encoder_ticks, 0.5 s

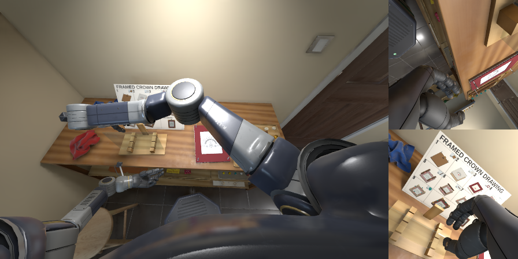R joints -36 86 -99 40 59 -84 96, 500 228 1077, -3 0 -100, 96 -27 -3, 21, tips 14 29 124, 24 65 126, 6 65 125, -10 40 66, -22 39 60. L joints 89 39 -127 62 131 -65 49, 324 126 879, 8 -95 30, -3 30 95, 31, tips 15 -24 125, 24 -70 126, 7 -70 126, -10 -40 66, -21 -39 59. Torso joints 730. Base. Head -13 57. Camera 101 -12 1578, 53 -12 -84, -22 -97 0
1643,3029,924,2500,2718,1096,3135,21,14,29,124,24,65,126,6,65,125,-10,40,66,-22,39,60,3055,2495,604,2757,3535,1307,2608,31,15,-24,125,24,-70,126,7,-70,126,-10,-40,66,-21,-39,59,730,0,0,2048,1900,2700

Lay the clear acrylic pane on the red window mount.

1591,2998,918,2419,2690,1148,3104,21,15,29,124,24,65,126,6,65,125,-10,40,66,-21,39,60,3055,2495,604,2759,3535,1308,2609,31,15,-24,125,24,-70,126,7,-70,126,-10,-40,65,-21,-39,59,730,0,0,2048,1901,2699
